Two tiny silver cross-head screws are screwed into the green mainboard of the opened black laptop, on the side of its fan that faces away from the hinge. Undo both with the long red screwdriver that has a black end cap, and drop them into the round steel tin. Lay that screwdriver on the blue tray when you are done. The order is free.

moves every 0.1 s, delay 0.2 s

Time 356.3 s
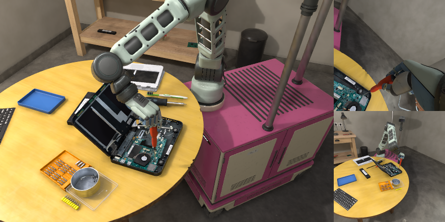C541 R490646402509599493591489459003t515533604i516562608m505534555r492532549l482532545e536574480

hold
R500498501m500501500
R500495501
R501491501e505500498
R501490501500501500500e508500497
R502491501500507500500e511498500
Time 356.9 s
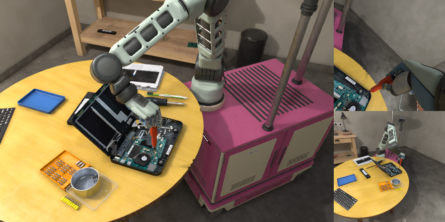C541 R489646402509599493591489461003t515533604i516562608m505535555r492532549l482532545e535575479

R501491502500515500500e515494508
R502487504500530500500
R503484505500543501500
R504483505500548501500
R504485504500549500500e518479561
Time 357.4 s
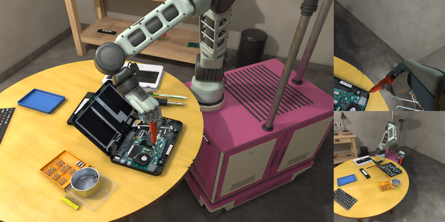C541 R490641402507599492579489439003t514533604i516562608m505535555r492532549l482532545e542572484

R503488503499544500500
R503490503499539501500
R505493502500536501500
R504495501500530501500
R503496499500525501500
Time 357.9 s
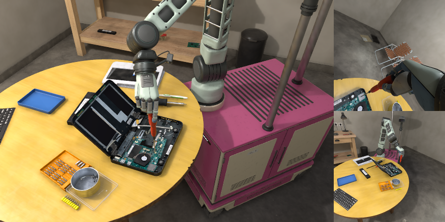C541 R491635404498599490507490401003t514533604i516562608m505535555r492532549l482532545e551562512

R503497499500524500500
R503498499500524500500
R503499499500525500500
R503500499500526501500e516501492
R502500499500527501500e530503481
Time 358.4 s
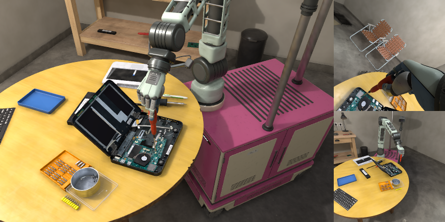C541 R492633404493599492459490409003t514533604i516562608m505535555r492532549l482532545e550561522

R503501498500530501500e549507468
R502504498500535500500e567516452
R503506498500540500500e573526440
R502509497500544500500e567537431
R501512497500547500500e555546426
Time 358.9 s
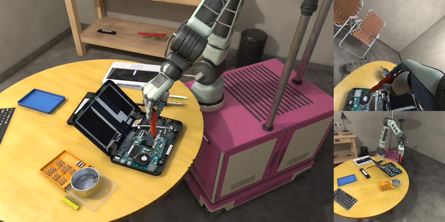C541 R493635403490599497418490444003t514533604i516562608m505535555r492532549l482532545e570564508

R502514497501546500500e538548429
R501513498501540500500e520543440
R500510498500532500500e508534454
R500506499500522500500e502524469
R500503500501513500500e499514482
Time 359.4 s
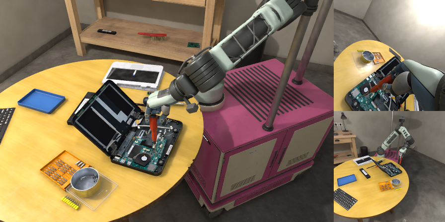C541 R494641402491599506403490521003t514533604i516562608m505535555r492532549l482532545e595586473

R501501501500507500500
R500500502500503500500
hold
hold
hold
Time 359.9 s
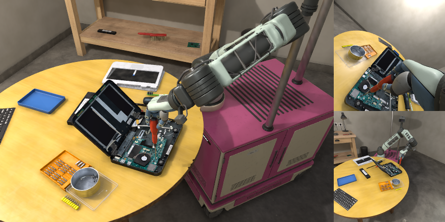C541 R494643402492599508411489544003t514533604i516562608m505535555r492532549l482532545e596594463

hold
R501498501500501500500
R500498500500504500500
R500499500500507501500
R500499500499509501500
R500499500499508500500
R499498500500505500500
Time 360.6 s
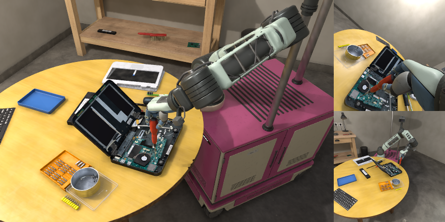C541 R494643401492599509414489550003t514533604i516562608m505535555r492532549l482532545e595595461

hold
hold
hold
R501499501
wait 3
R500500502
R500501502
R501503501
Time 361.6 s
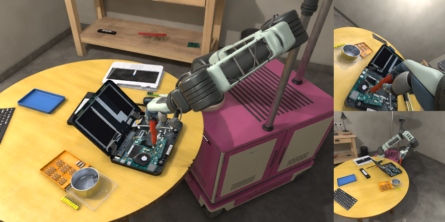C541 R493643401492599509418489556003t514533604i516562608m505535555r492532549l482532545e595598458

R501503501
R501503502
R500502502
hold
hold
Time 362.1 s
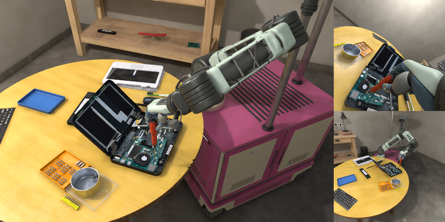C541 R493645401492599509418489556003t514533604i516562608m505535555r492532549l482532545e595598458

hold
R501499500
hold
R500499500
hold
R500500501
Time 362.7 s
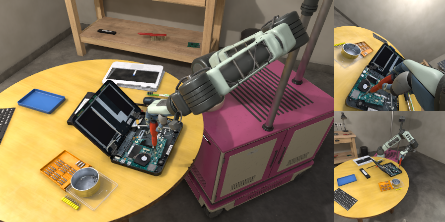C541 R493646401492599509418489556003t514533604i516562608m505535555r492532549l482532545e595598458

hold
hold
R501499501
hold
hold
R500499501
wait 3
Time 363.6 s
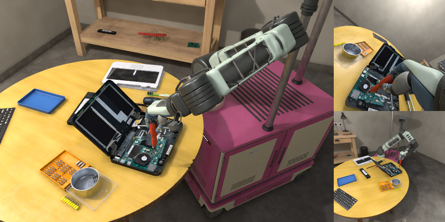C541 R493646401492599509418489556003t514533604i516562608m505535555r492532549l482532545e595599458

R501498501
R500497501
R500497501
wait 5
R501500502
hold
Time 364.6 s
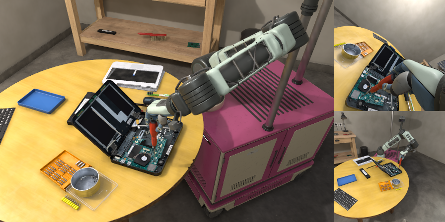C541 R493646401492599509418489556003t514533604i516562608m505535555r492532549l482532545e595599458

R500500501
hold
hold
hold
hold
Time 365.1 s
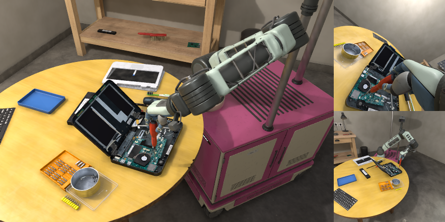C541 R493646401492599509418489556003t514533604i516562608m505535555r492532549l482532545e595599458

R501500501
hold
R500501501500499500500
R500501501500496500500
R501500502500491500500
R501500503499484500500
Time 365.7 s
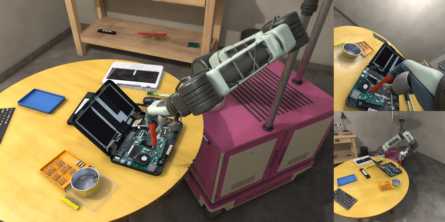C541 R493646401492599509417489555003t514533604i516562608m505536555r492532549l482532545e595599458

R501501503499479500500m500501500
R501501504500476500500
R501500504500473500500
R501500503500472500500
R500500503500472500500
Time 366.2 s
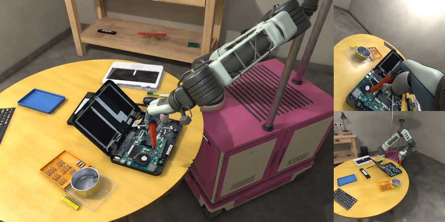C541 R493646402490599506405489527004t514533604i516562608m505536555r492532549l482532545e598591468

R500500503500472500500
R500500504500473500500
R500500503500473500500m500501500
R500501503499472500500
R500500503499473499500
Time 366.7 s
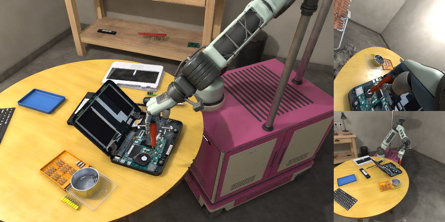C541 R493646403488599501403489477004t514533604i516562608m505537555r492532549l482532545e590576487

R499500503500473499500
R498500503500472500500
R499501503500473500500
R499501502500473500500
R500500501500473499500
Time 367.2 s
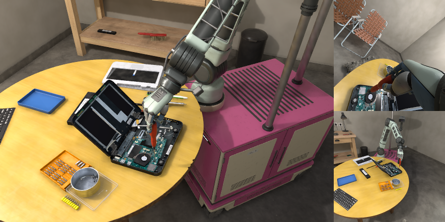C541 R492646403490599495427489432004t514533604i516562608m505538554r492532549l482532545e567564507

R499500502500473499500m500501500
R498501502500472500500
R498501501500471500500
R499500500500471499500
R499501499500471499500
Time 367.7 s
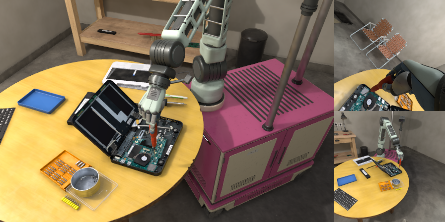C541 R492647404494599491468490406005t514533604i516562608m505538554r492532549l482532545e550561516

R498501499500472499500
R498501499500472499500
R499502499500473499500
R499501499500472499500
R499501499500473500500m500501500
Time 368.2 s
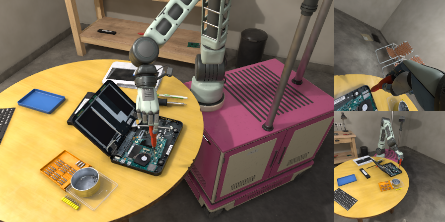C541 R491647404499599489520489403005t514533604i516562608m505539554r492532549l482532545e546563507

R498501498500472500500
R499501498501473499500
R499501498501472499500
R500501498501473500500
R500502497501472500500
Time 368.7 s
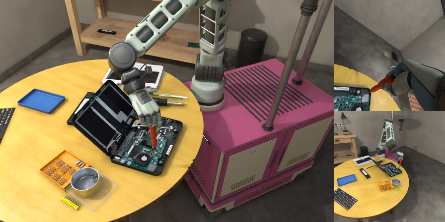C541 R490647403505599490565489425005t514533604i516562608m505540554r492532549l482532545e541568491

R500501498501473499500
R500501498500477499500
R501502499500482500500
R501501500501488500500
R501501500501493500500
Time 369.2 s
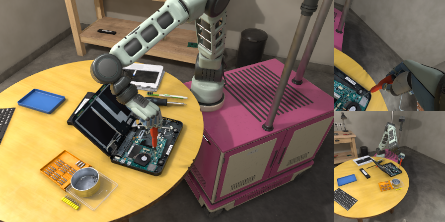C541 R490646402509599493593489464005t514533604i516562608m505540554r492532549l482532545e535575478

hold
hold
R500501501m500501500
hold
R500499501
R500497501
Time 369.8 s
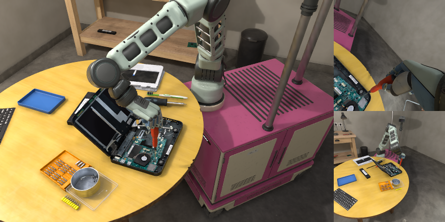C541 R490646401510599494596489476006t514533604i516562608m505540554r492532549l482532545e534577475

R501494500e503502496
R501491500e505502495
R501491501501504500500e507500498
R500491502500510500500e511497502
R501489503500522500500e523493507
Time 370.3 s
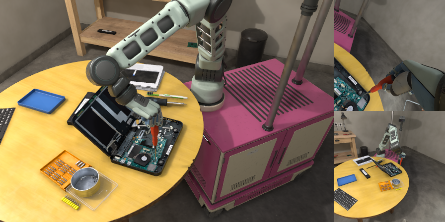C541 R490644401510599495596489475006t514533604i516562608m505541554r492532549l482532545e535578474

R502485505500537500500e531484522
R503483505500547500500e531476542
R502484506499550500500
R502487505499548500500
R503489504500546501500e514481560
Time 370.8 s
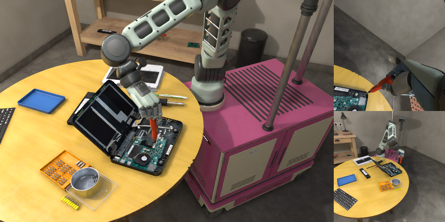C541 R490638403506599491564489424006t514533604i516562608m505541554r492532549l482532545e547571484

R504491502500542501500e504485557
R504493502500534501500e499490545
R504496501500527501500e497494532
R503498500500525501500
R503497500500524501500
